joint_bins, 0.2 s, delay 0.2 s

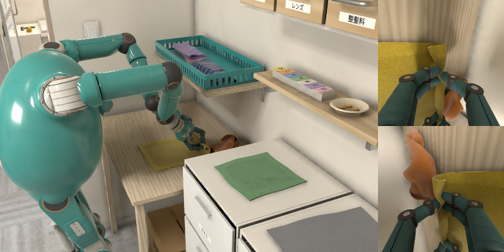R joints 102 23 -125 93 35 -53 -50, 554 -34 49, 69 3 -72, -72 1 -69, 0, tips 0 -9 144, 12 8 145, -12 9 145. L joints 97 35 -121 100 -153 53 126, 552 102 48, 68 -3 -73, 73 1 68, 0, tips 0 8 144, 12 -8 145, -12 -8 145. Torso joints 484. Base. Camera -68 -1414 868, 34 83 -43, 92 -39 -3

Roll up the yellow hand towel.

126 127 128 127 127 127 129 0 128 128 128 128 128 128 128 128 128 126 128 128 128 126 129 129 0 128 128 128 128 128 128 128 128 128 128 128 128 128
